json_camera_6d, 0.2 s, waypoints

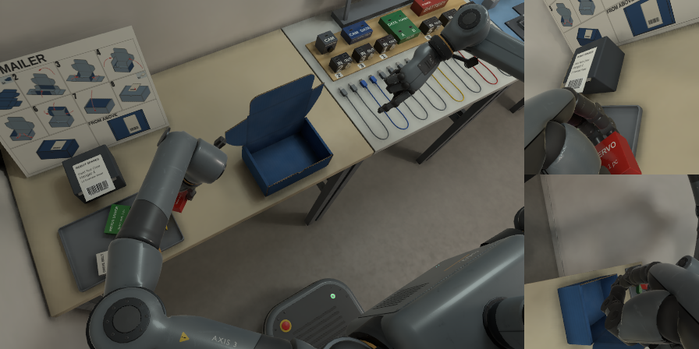R 329 -222 910, -49 12 87, -52 76 -39, 0, tips 35 77 94, 30 110 120, 6 40 65, -13 37 59. L -211 47 885, -1 56 83, 96 23 -14, 39, tips 16 -19 123, 26 -74 125, 6 -74 124, -13 -42 57. Base. Camera 1791, 7 -42 -90
{"right": {"position": [0.329, -0.222, 0.910], "rotation": [0.703, 0.641, 0.310, -0.519, 0.759, -0.393], "gripper": 0.000, "thumb": [0.035, 0.077, 0.094], "index": [0.030, 0.110, 0.120], "middle": [0.006, 0.040, 0.065], "ring": [-0.013, 0.037, 0.059]}, "left": {"position": [-0.211, 0.047, 0.885], "rotation": [0.269, -0.794, 0.545, 0.963, 0.229, -0.143], "gripper": 0.039, "thumb": [0.016, -0.019, 0.123], "index": [0.026, -0.074, 0.125], "middle": [0.006, -0.074, 0.124], "ring": [-0.013, -0.042, 0.057]}, "base": [0.000, 0.000, 0.000]}

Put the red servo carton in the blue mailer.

{"right": {"position": [0.329, -0.222, 0.910], "rotation": [0.702, 0.641, 0.310, -0.519, 0.759, -0.393], "gripper": 0.000, "thumb": [0.035, 0.077, 0.094], "index": [0.030, 0.110, 0.121], "middle": [0.006, 0.040, 0.065], "ring": [-0.013, 0.037, 0.059]}, "left": {"position": [-0.163, 0.031, 0.888], "rotation": [0.412, -0.752, 0.515, 0.911, 0.343, -0.227], "gripper": 0.024, "thumb": [0.018, -0.038, 0.119], "index": [0.025, -0.064, 0.123], "middle": [0.006, -0.064, 0.122], "ring": [-0.013, -0.041, 0.058]}, "base": [0.000, 0.000, 0.000]}
